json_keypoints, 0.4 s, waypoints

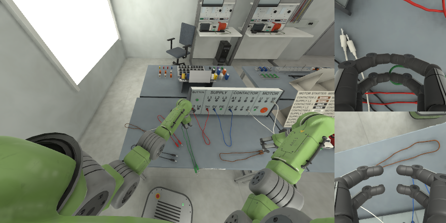R 468 -463 1049, 0 0 -100, 0 100 0, 19, tips 18 -18 131, 18 18 131, -18 18 130, -18 -17 131. L 612 1 914, 16 -13 -98, -74 -68 -3, 0, tips 18 5 131, 18 -6 131, -18 -6 132, -18 7 132. Base. Head 14 50. Camera 108 17 1652, 62 16 -77, 25 -97 0
{"right": {"points": [468.5, -462.8, 1169.2, 468.3, -482.3, 1049.2, 468.4, -443.2, 1049.3], "thumb": [18.4, -17.6, 131.1], "index": [18.4, 17.5, 130.9], "middle": [-18.4, 18.0, 130.4], "ring": [-18.4, -17.3, 130.5]}, "left": {"points": [592.3, 17.1, 1031.6, 604.8, -5.5, 914.0, 619.5, 8.0, 914.7], "thumb": [18.4, 4.8, 131.1], "index": [18.4, -5.8, 131.4], "middle": [-18.4, -6.4, 131.8], "ring": [-18.4, 7.2, 131.9]}, "base": [0.0, 0.0, 0.000], "head": [0.252, 0.875]}

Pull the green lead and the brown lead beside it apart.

{"right": {"points": [469.2, -462.6, 1169.1, 468.8, -482.0, 1049.1, 468.9, -443.0, 1049.1], "index": [18.4, 17.4, 130.9], "middle": [-18.4, 19.0, 130.3], "ring": [-18.4, -17.2, 130.6]}, "left": {"points": [624.4, 51.0, 977.1, 637.3, 23.6, 860.5, 652.0, 37.1, 860.7], "thumb": [18.4, -5.7, 123.8], "index": [18.4, 10.7, 120.2], "middle": [-18.4, 10.8, 120.0], "ring": [-18.4, -9.8, 120.8]}, "base": [0.0, 0.1, 0.000]}
